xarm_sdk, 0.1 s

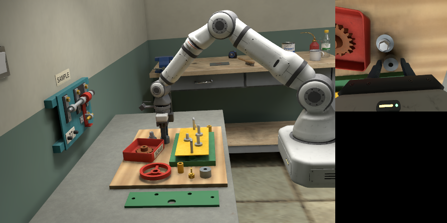R 629 -184 36, 0 0 -100, 2 -100 0, 54. Base. Camera 389 1242 589, 15 -95 -29, -99 -13 -8
arm.set_servo_cartesian([629.1, -183.8, 35.6, 179.8, 0.2, 1.3])
arm.set_gripper_position(414)
base.move(0.0, 0.0, 0.0)

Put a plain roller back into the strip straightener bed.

arm.set_servo_cartesian([629.4, -183.7, 32.8, 179.8, 0.2, 1.3])
